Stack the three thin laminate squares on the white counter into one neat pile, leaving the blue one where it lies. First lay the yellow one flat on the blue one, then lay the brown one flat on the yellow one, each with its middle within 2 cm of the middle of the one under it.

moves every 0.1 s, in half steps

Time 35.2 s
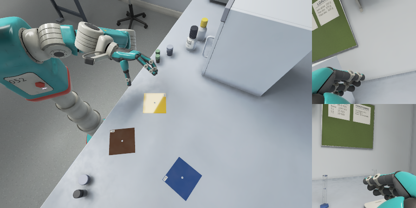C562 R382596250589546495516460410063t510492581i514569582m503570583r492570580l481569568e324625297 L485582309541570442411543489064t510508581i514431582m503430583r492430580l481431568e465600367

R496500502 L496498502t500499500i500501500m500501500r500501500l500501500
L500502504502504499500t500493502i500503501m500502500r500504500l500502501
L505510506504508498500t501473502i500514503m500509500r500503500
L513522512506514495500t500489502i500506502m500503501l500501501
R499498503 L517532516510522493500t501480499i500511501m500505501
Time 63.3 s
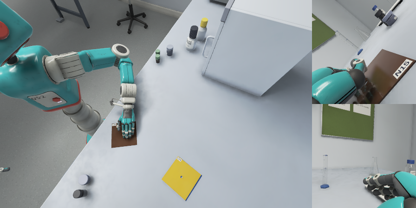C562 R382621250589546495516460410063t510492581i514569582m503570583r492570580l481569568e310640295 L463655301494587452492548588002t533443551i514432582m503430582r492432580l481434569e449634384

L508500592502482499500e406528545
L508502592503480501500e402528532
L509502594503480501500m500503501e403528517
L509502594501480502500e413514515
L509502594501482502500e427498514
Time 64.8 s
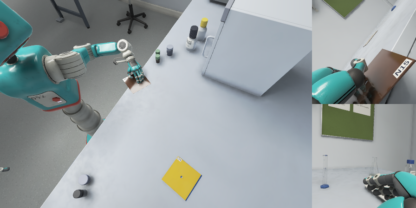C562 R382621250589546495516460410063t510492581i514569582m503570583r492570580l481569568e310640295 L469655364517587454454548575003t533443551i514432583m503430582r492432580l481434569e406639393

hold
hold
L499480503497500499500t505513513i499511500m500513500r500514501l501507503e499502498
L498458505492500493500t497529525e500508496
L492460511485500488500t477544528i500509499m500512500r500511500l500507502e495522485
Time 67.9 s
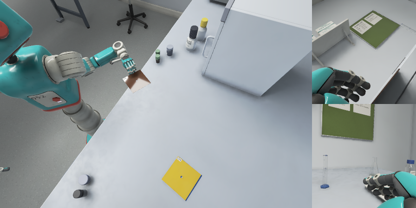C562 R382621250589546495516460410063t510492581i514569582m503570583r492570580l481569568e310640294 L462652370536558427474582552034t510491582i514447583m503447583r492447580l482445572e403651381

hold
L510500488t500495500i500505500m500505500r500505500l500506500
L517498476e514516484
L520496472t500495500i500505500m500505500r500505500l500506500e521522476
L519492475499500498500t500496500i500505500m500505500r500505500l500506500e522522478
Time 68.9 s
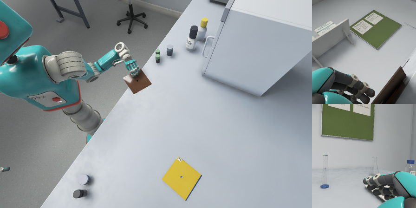C562 R382621250589546495516460410063t510492581i514569582m503570583r492570580l481569568e310640295 L467647363537557427475582551010t510480582i514460583m503460583r492460580l482460572e409656376

L502480499t500495500i500506500m500505500r500505500l500505500e511504499
L502480499t500494500i500506500m500505500r500506500l500505500e511504499
L502480499t500494500i500505499m500505500e511502499
L504478498t500494500m500501500r500504500l500503500e510500502
L505474493t501493497i500504498m500501499r500505500l501504500e509498504
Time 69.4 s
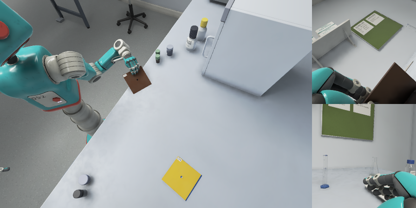C562 R382621250589546495516460410063t510492581i514569582m503570583r492570580l481569568e310640294 L468641363537557427475582551000t510475583i514466583m503466583r492467581l481466572e411657376

L510462479501500502500t501487494i499507497m500502498e514496506
L518452464503498501500t502485492i499508496m500503498r501503498
L521446453503498501500t501486493i499509496r501503498
L525446447503498501500t500486494i499511496m500503499l500501500
L528456436503498501500t499488495i499513495r500501499
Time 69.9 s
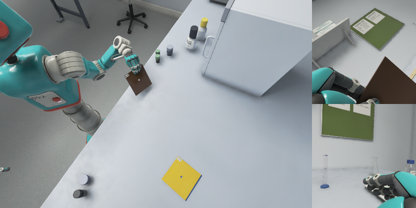C562 R382621250589546495516460410063t510492581i514569582m503570583r492570580l481569568e310640295 L472629352537560429473580553000t512472581i512465583m503467582r492471580l482469572e418655379

L535470422504498503500t498488495
L538484411505496502500
L542494405505496502500t498486494i498509496m500502499r501502499
L543498402505498502500
L543498402505498502500
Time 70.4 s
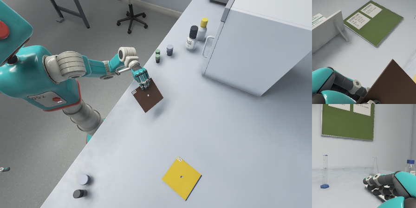C562 R382621250589546495516460410063t510492581i514569582m503570583r492570580l481569568e310640295 L483625328537564433470577556000t511473582i514466583m503468582r492470580l482470572e432653377

L543500402505496502500
L543500402505496502500
L544498402505496502500
L544498402507496501500t497487494i499511496
L544500404508496503500
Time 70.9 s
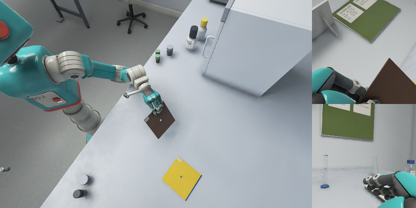C562 R382621250589546495516460410063t510492581i514569582m503570583r492570580l481569568e310640295 L495625301538568437467573560000t511473582i514466583m503467582r492470580l482470572e451648366

L543500402506496504500
L544498402505496502500e551462423
L503506496501500502500
hold
hold
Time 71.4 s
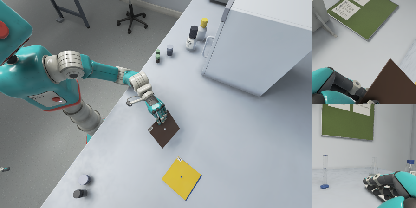C562 R382621250589546495516460410063t510492581i514569582m503570583r492570580l481569568e310640295 L497626295537570439466572561000t511473582i514466583m503467582r492470580l482470572e455646362

hold
hold
Lt496487494e504492507
Le509480522
L499498503e513468534
Le513464534
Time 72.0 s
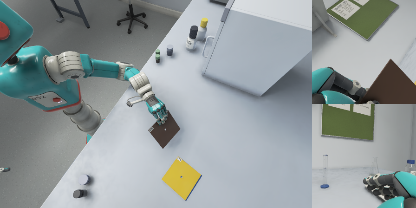C562 R382621250589546495516460410063t510492581i514569582m503570583r492570580l481569568e310640295 L497626295537570439465572561000t510473582i514466583m503467582r492470580l482470572e456643367

Le513462529
Le512466523
hold
hold
L505498488
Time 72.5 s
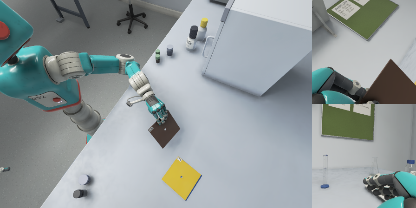C562 R382621250589546495516460410063t510492581i514569582m503570583r492570580l481569568e310640295 L498626295537570439465572561000t510473582i514466583m503467582r492470580l482470572e458636372

L512498470502500499500
L520498447504498500500
L527496433505498502500
L525496438504498503500
L521496449503498501500
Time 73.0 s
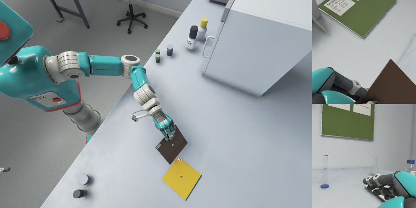C562 R382621250589546495516460410063t510492581i514569582m503570583r492570580l481569568e310640295 L504626280537572442464569563000t510473582i514466583m503467582r492470580l482470572e466629361

L518496455503498501500
L520496459503498501500
L522500460503496501500t496487494i499510496r500503498
L520500456
L515500450504500500500
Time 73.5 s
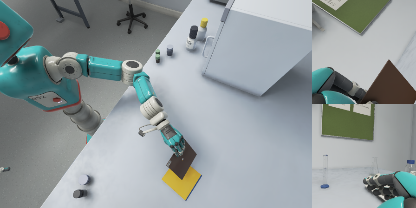C562 R382621250589546495516460410063t510492581i514569582m503570583r492570580l481569568e310640295 L511626268538574445461567563000t509473582i511466583m503468582r492471579l482470572e469623348

L513502451i502511496
L514506453502500499500
L514510457502498499500
L512510462
L511508468
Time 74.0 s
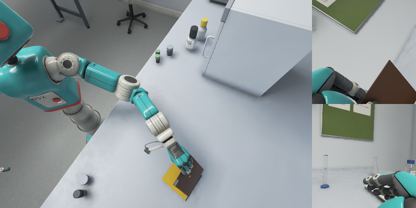C562 R382621250589546495516460410063t510492581i514569582m503570583r492570580l481569568e310640295 L515628255538575447461566565000t509474582i511467583m503468582r492471579l482470572e466624331

L507506479500500500500
L502502490r501501500
hold
L496498504
hold
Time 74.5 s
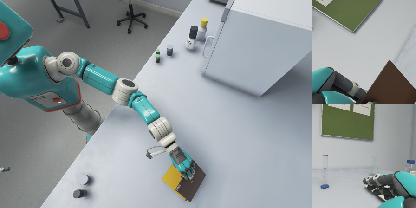C562 R382621250589546495516460410063t510492581i514569582m503570583r492570580l481569568e310640295 L516629253538576447461565565000t509474582i511467583m503468582r492471580l482470572e465623326

hold
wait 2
L493496504
L491496504
hold
hold
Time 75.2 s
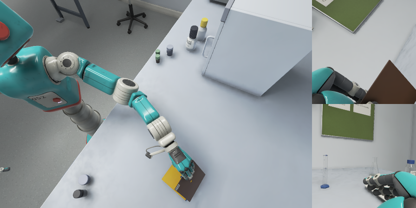C562 R382621250589546495516460410063t510492581i514569582m503570583r492570580l481569568e310640295 L516629253538575447461565565000t509474582i511467583m503468582r492471580l482470572e465623327

hold
L492506506499502503500
L491514509497504504500
L491520509496506502500
L491520509496506502500
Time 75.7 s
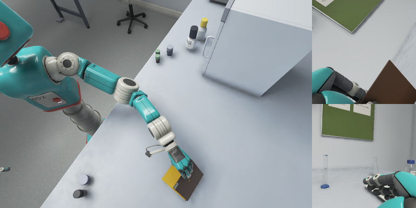C562 R382621250589546495516460410063t510492581i514569582m503570583r492570580l481569568e310640295 L515632254535575445462566565000t509474582i511467583m503468582r492471580l482470572e465625328

L492516506
L493510504
L495506503
hold
hold
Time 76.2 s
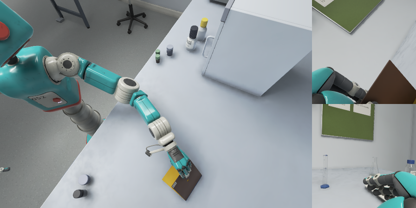C562 R382621250589546495516460410063t510492581i514569582m503570583r492570580l481569568e310640295 L514635254534575444462566565000t509474582i511467583m503468582r492471580l482470572e465626329

hold
L494498505501500502500t498493498i502506498m500501500r500501499
L490500507504496503500t501500500i500499500m500501500r500501500
L487506509504492504500t500502500i499498500m500498500r500498500l499498500
L483512511504490504500t499503499i498496500m500495499r500495500l499496500
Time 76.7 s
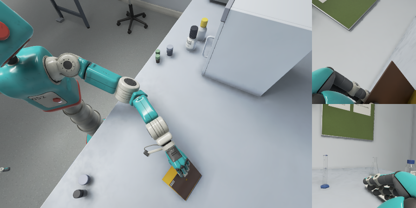C562 R382621250589546495516460410063t510492581i514569582m503570583r492570580l481569568e310640295 L513636255534577447458563565000t510476583i511466583m503467582r492470580l482469572e466627331

L481518512507488505500t499509499i498486500m500488500r499484501l499488501
L481522512507488505500t500513499i499481499m500487501r500484501l500482500
L484526513507486505500t500510500i502488499m500490501r500489500l501487500
L488526511507486505500t500504500i502496499r500495500l501493499
L488524508507490505500r500498500l500497500
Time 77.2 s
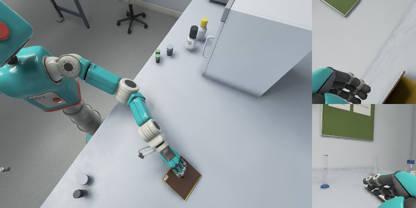C562 R382621250589546495516460410063t510492581i514569582m503570583r492570580l481569568e310640295 L509643258536582456447557564026t509488582i512451582m502452583r492453581l482452572e464632333

L490522507507492505500i502501500
L494518505504494504500l500499500
L494512505504494503500
L491506509
L487500513
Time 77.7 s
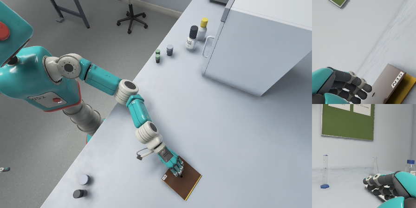C562 R382621250589546495516460410063t510492581i514569582m503570583r492570580l481569568e310640295 L508647259536585461443553563026t509488582i514452582m502452583r492452581l482450572e463635333

L483498515
L479496517
L480480519t500499500
L483462520
L487442527
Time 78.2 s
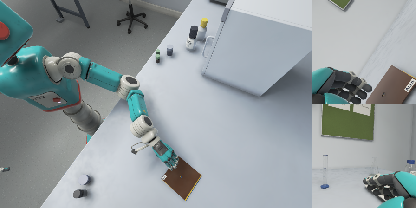C562 R382621250589546495516460410063t510492581i514569582m503570583r492570580l481569568e310640295 L504642264536585461443553563025t510487582i514452582m502452583r492452581l482450572e464635339

L491430536t500499500
L497430539
L501436538
L502450530e512468519
L500466522
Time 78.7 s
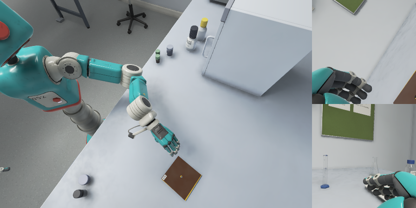C562 R382621250589546495516460410063t510492581i514569582m503570583r492570580l481569568e310640295 L504626272536585461443553563024t510486582i514452582m502452583r492452581l482450572e469626346

L499484512
L498494505
hold
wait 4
L499500503
hold
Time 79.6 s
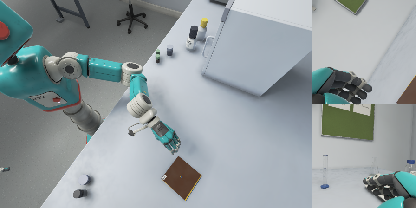C562 R382621250589546495516460410063t510492581i514569582m503570583r492570580l481569568e310640295 L504625273535585461443553563024t510486582i514452582m502452583r492452581l482450572e469624347

hold
hold
hold
hold
hold
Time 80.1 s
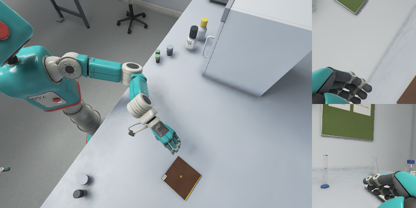C562 R382621250589546495516460410063t510492581i514569582m503570583r492570580l481569568e310640295 L504625273535585461443553563024t510486582i514452582m502452583r492452581l482450572e469624347

hold
hold
hold
hold
hold
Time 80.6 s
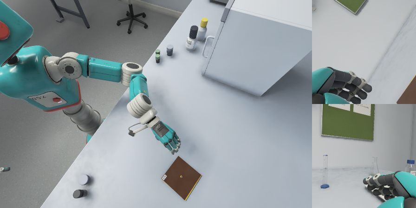C562 R382621250589546495516460410063t510492581i514569582m503570583r492570580l481569568e310640295 L504625273535585461443553563024t510486582i514452582m502452583r492452581l482450572e469624347

done
